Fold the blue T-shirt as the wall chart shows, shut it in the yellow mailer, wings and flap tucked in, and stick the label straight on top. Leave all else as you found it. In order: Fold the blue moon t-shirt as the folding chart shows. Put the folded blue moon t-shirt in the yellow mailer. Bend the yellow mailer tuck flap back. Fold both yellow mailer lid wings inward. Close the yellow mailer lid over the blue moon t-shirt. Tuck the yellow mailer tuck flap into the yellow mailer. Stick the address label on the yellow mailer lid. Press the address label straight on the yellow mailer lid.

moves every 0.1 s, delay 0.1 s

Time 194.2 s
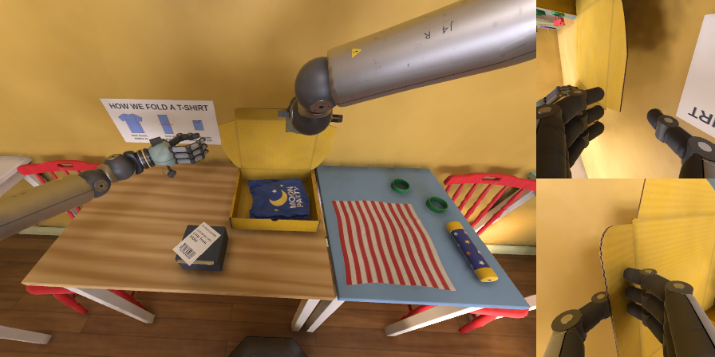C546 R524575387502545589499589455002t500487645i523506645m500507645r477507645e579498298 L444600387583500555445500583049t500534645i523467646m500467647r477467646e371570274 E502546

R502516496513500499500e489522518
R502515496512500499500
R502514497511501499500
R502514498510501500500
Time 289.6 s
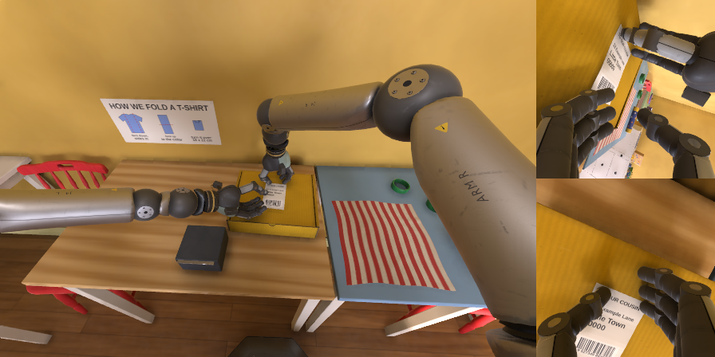C546 R510635379504598517591490540032t500474645i523522647m500523646r477523647e554532316 L497626350582540540531409527024t500523645i523479646m500480646r477479647e379561288 E502546

hold
Rt500501500
R502503500 L500499499
R502500500t500502500 L498495498
R502496499 L496490497
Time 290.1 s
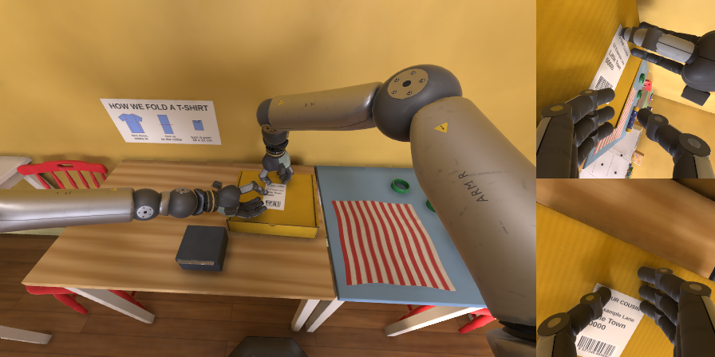C546 R510635379504599517591490540031t500474645i523522647m500523646r477523647e554532316 L497626349582540540531409527025t500523645i523479646m500479647r477479647e379561288 E502546

R502493496 L491484495
R500491492501501500500 L486479492
R498494487500506500500 L479478490
R497498485500510500500 L474481488
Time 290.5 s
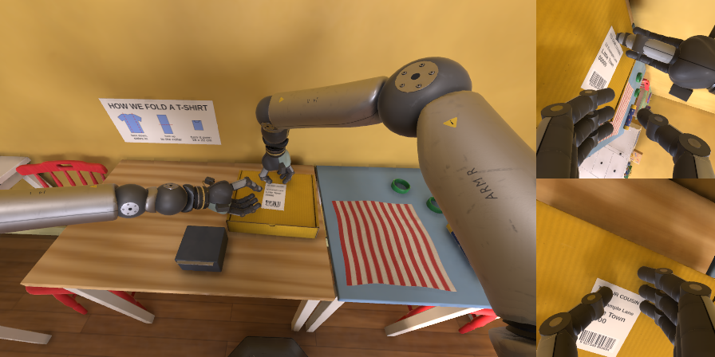C546 R510632376505598517593489536030t500476645i523522647m500523646r477523647e555529315 L490618346582540540531409527025t500523645i523479646m500479647r477479647e373556279 E502546

R497501485500507500500 L469482489
R498502487 L467483490
R500504491 L464485489
R501506495 L461487489
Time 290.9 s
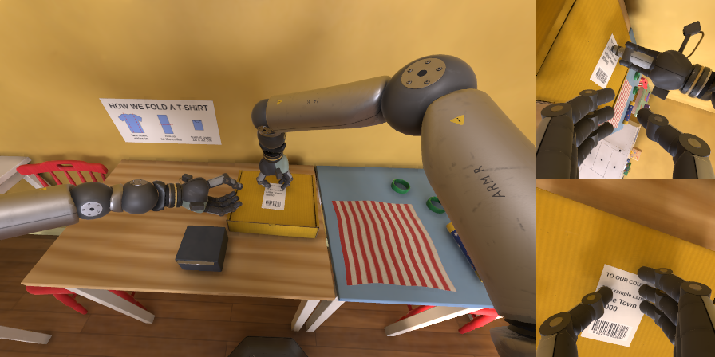C546 R509633371506598517595489530030t500476645i523522647m500523646r477523647e556529315 L477611342582540540531409527025t500523645i523479646m500479647r477479647e366554267 E502546

R501506498 L459490490
R501505499 L459492490
Rt500499500 L463495492
L469497494
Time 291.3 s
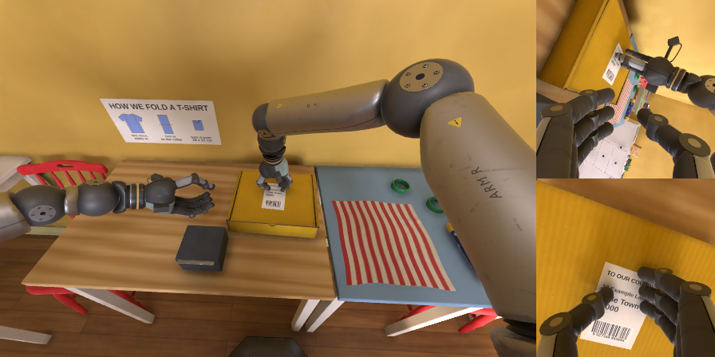C546 R509635371506598517595489530029t500477645i523522647m500523646r477523647e557530316 L457607337582540540531409527025t500523645i523479646m500479647r477479647e360554245 E502546

L477498496
Rt500498501 L485499497
L493500498
Rt500498501
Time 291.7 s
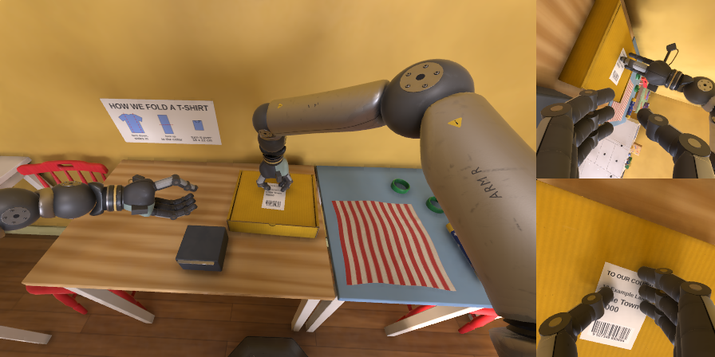C546 R509635371506598517595489530029t500476644i523522647m500523646r477523647e557530316 L449607336582540540531409527025t500523645i523479646m500479647r477479647e360554239 E502546

Rt500497501
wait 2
R501499499
R501495498
R500493494t500497501
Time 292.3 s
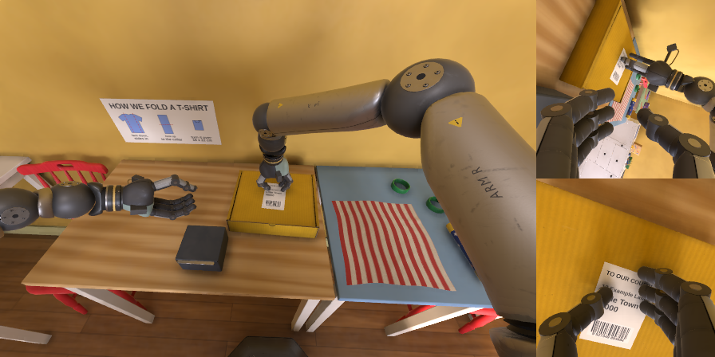C546 R509635371506598516595489530030t500475645i523522647m500523646r477523647e557530315 L449607336582540540531409527025t500523645i523479646m500479647r477479647e360554239 E502546

R500493489t500500501
R499496485t500501500
R499500486
R500504492
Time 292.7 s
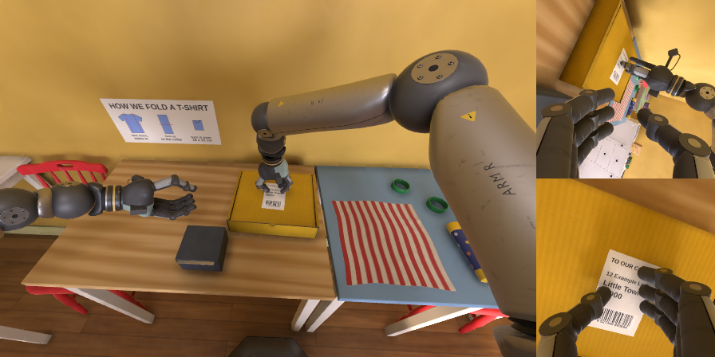C546 R508633366506598517595489530031t500474646i523522647m500523646r477523647e559528315 L449607336582540540531409527025t500523645i523479646m500479647r477479647e360554239 E502546

R501507497
R501507499
R501504499
L501499499
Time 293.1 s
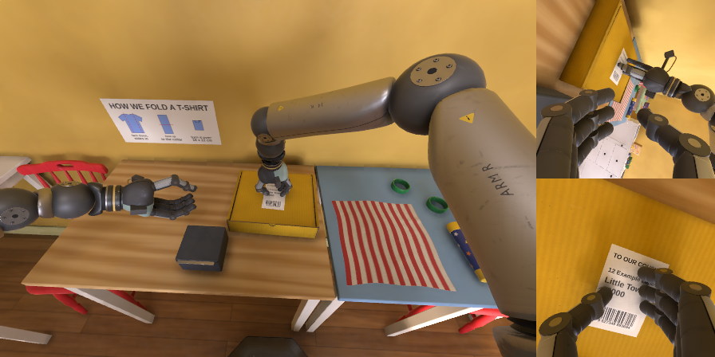C546 R508635365506598517595489530030t500476645i523522647m500523646r477523647e559529315 L449607336582540540531409527025t500523645i523479646m500479647r477479647e360554239 E502546

hold
R502503499
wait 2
R502499499
R502496498
R501493493
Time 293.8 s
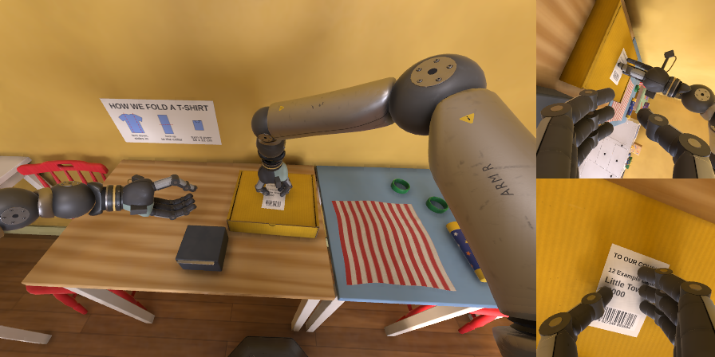C546 R508635365506598517595489530030t500475645i523522647m500523646r477523647e559528315 L449607336582540540531409527025t500523645i523479646m500479647r477479647e360554239 E502546

R499492488
R499495486
R499500487
R500505492
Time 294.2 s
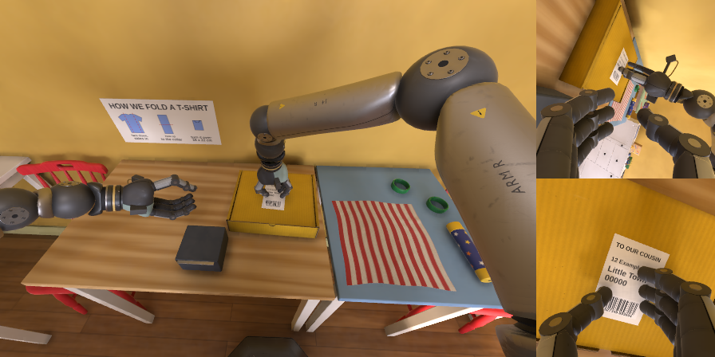C546 R508633361506598517595489530030t500475645i523522647m500523646r477523647e561527314 L449607336582540540531409527025t500523645i523479646m500479647r477479647e360554239 E502546

R500508497
R501506499
R501503499
hold
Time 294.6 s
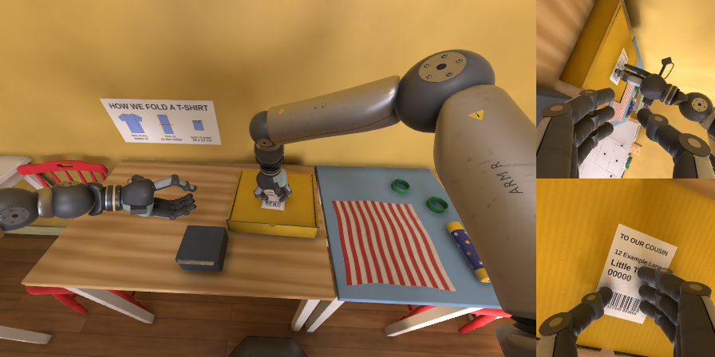C546 R507635359506598517595489530030t500476645i523522647m500523646r477523647e561528315 L449607336582540540531409527025t500523645i523479646m500479647r477479647e360554239 E502546

R502503499
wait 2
R502499499
R502495498t500498501
R501492494
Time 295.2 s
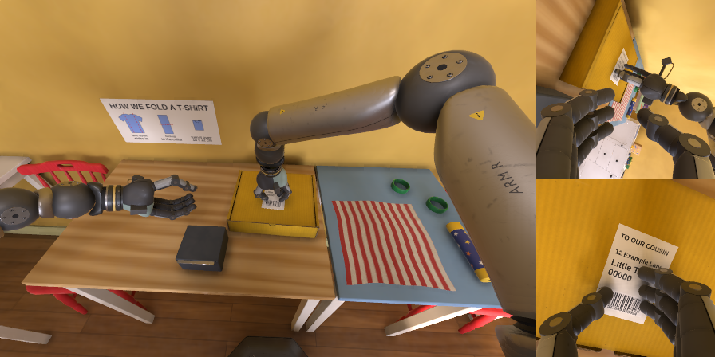C546 R508635359506598516595489530030t500476645i523522647m500523646r477523647e561527315 L449607336582540540531409527025t500523645i523479646m500479647r477479647e360554239 E502546

R500492489
R499496486t500500499
R499500487
R499505491t500501500
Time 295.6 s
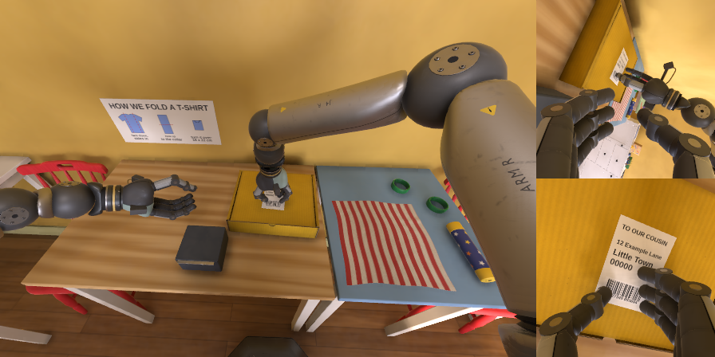C546 R507633355506598517595489530030t500475645i523522647m500523646r477523647e562526314 L449607336582540540531409527025t500523645i523479646m500479647r477479647e360554239 E502546

R500508496
R501507499
R501504500
hold
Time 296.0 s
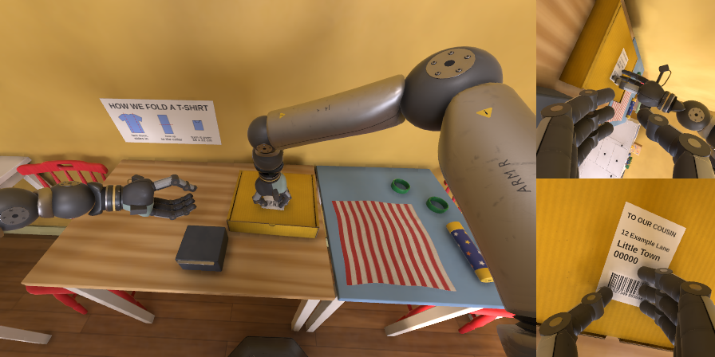C546 R507635354506598517595489530029t500476645i523522647m500523646r477523647e562527315 L449607336582540540531409527025t500523645i523479646m500479647r477479647e360554239 E502546

Rt500499500
hold
Rt500498500
hold
R502498500t500498501
R502495500500501500500
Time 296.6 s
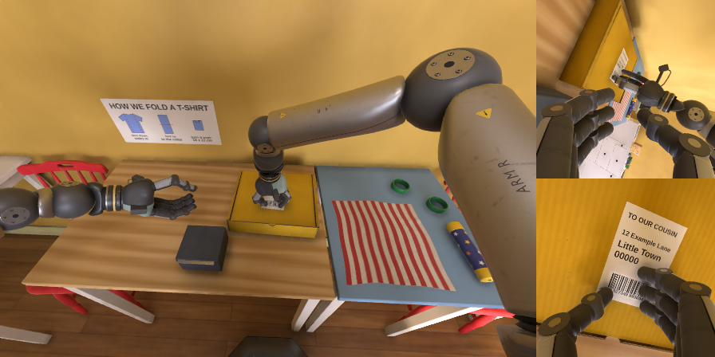C546 R507635354506598516595489531029t500476644i523522647m500523646r477523647e562527315 L449607336582540540531409527025t500523645i523479646m500479647r477479647e360554239 E502546

R500492500500503501500
R499491500499505503500t500501500
R499493501497508506500t500501500
R499496503496510507500
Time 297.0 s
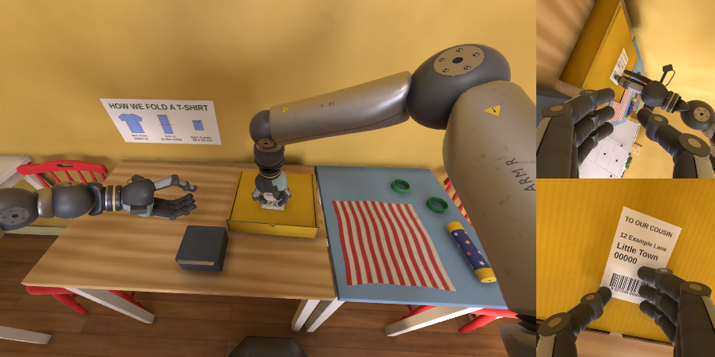C546 R506632354504599515597493525031t500475645i523522647m500523646r477523647e563526314 L449607336582540540531409527025t500523645i523479646m500479647r477479647e360554239 E502546

R499497504496511508500
R499497503496511509500
R498497503496511509500
R498497503496511508500
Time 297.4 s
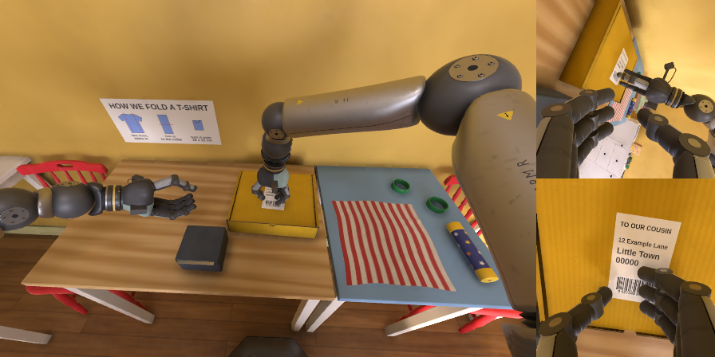C546 R505632356493599508599506509030t500475645i523522647m500523646r477523647e569529315 L449607336582540540531409527025t500523645i523479646m500479647r477479647e360554239 E502546

R498498503496510508500
R498498502496510508500
R499498502497509507500
R500499501498506505500
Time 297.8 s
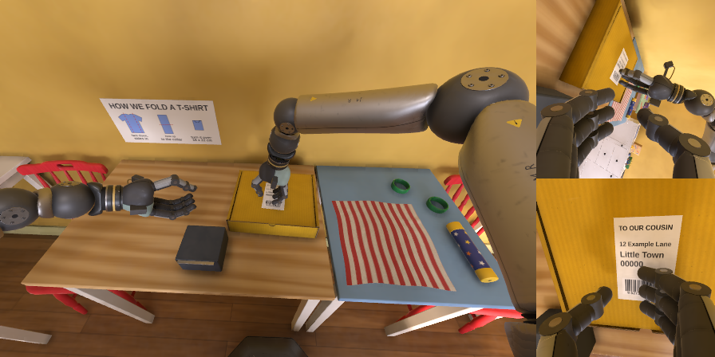C546 R503631357482598504598518492030t500475645i523522647m500523646r477523647e575533315 L449607336582540540531409527025t500523645i523479646m500479647r477479647e360554239 E502546

R501503500499503502500
R500507499
R500508499
R501507499
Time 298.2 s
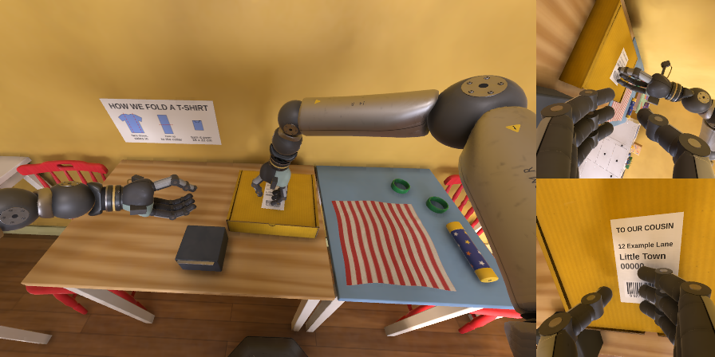C546 R503633358480598503597520488030t500475645i523522647m500523646r477523647e577536316 L449607336582540540531409527025t500523645i523479646m500479647r477479647e360554239 E502546

R502504499
R501502498
hold
R501500499i500501500
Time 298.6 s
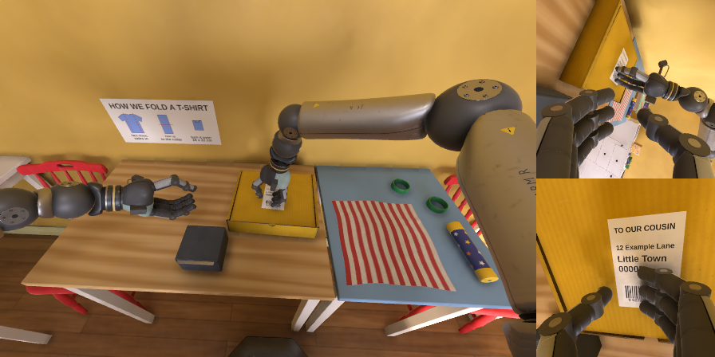C546 R503635358480598504597521488030t500475645i523522647m500523646r477523647e577537316 L449607336582540540531409527025t500523645i523479646m500479647r477479647e360554239 E502546

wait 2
R501495499
R501491500
R502490506
R503492513
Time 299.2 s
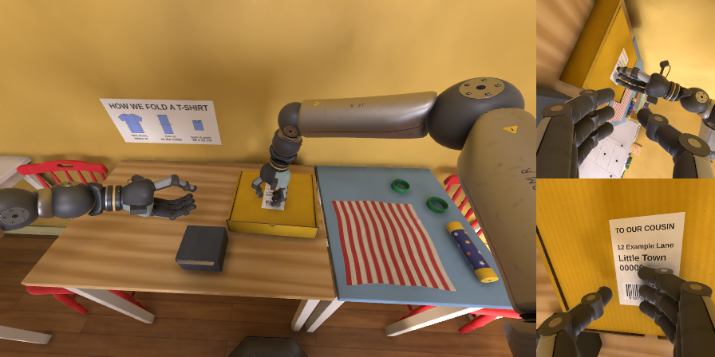C546 R503633358480598504597520488030t500475645i523523646m500523646r477523647e577535316 L449607336582540540531409527025t500523645i523479646m500479647r477479647e360554239 E502546

R504495519
R504498523
R503501520
R503503515
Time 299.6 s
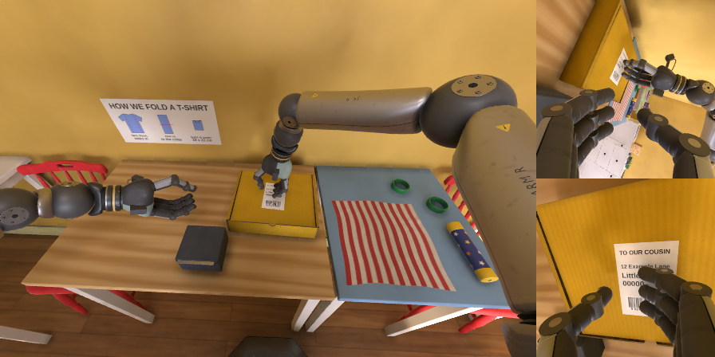C546 R504631366480598503597520488030t500475645i523523646m500523646r477523647e573535316 L449607336582540540531409527025t500523645i523479646m500479647r477479647e360554239 E502546

R502507507
R502508502
R501506499
R501504499
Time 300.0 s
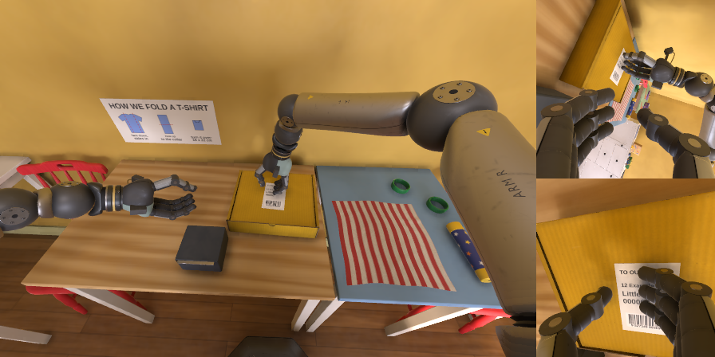C546 R505634370480598503597520488030t500475645i523523646m500523646r477523647e571538317 L449607336582540540531409527025t500523645i523479646m500479647r477479647e360554239 E502546

hold
hold
hold
R501498498t500497500i500505501m500504501r500504500 Lt500504500i500497500m500496500r500496500
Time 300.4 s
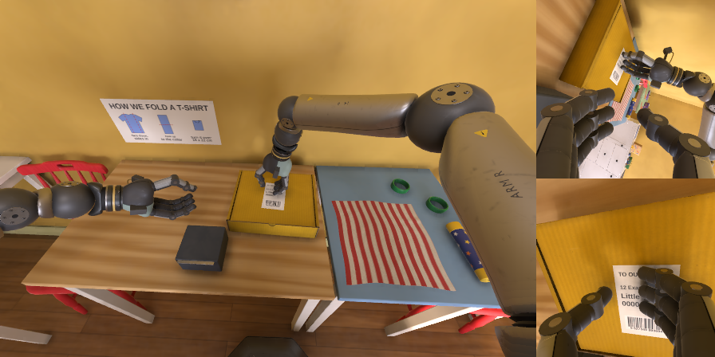C546 R505635371480598504597520488030t500475645i523523646m500523646r477523647e570538317 L449607336582540540531409527025t500523645i523479646m500479647r477479647e360554239 E502546

R502493498t500493500i500509501m500509501r500509500 Lt500507500i500493500m500492500r500493500
R503485498t500490500i500512500m500511500r500511500 Lt500510500i500490500m500489500r500490500
R505479497t500488500i500511500m500511500r500511500 Lt500512500i500488500m500488500r500489500
R508478495t500488500i500511500m500511500r500511500 Lt500513500i500488500m500488500r500488500
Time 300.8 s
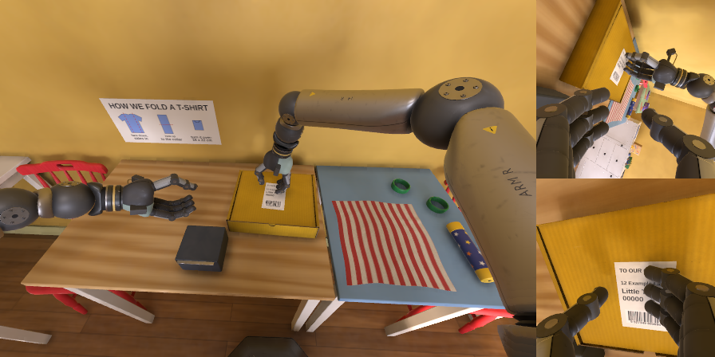C546 R506631370480598504597520488045t500469645i523532647m500531647r477531647e571536316 L449607336582540540531409527040t500529645i523472647m500471647r477472647e360554239 E502546

R513480494t500487500i500511500m500511500r500511500 Lt500513500i500488500m500488500r500488500
R520480494t500487500i500511500m500512500r500512500 Lt500513500i500488500m500488500r500488500
R527481493t500487500i500512500m500512500r500512500 Lt500513500i500488500m500488500r500488500
R534483492t500487500i500512500m500512500r500512500 Lt500513500i500488500m500488500r500488500
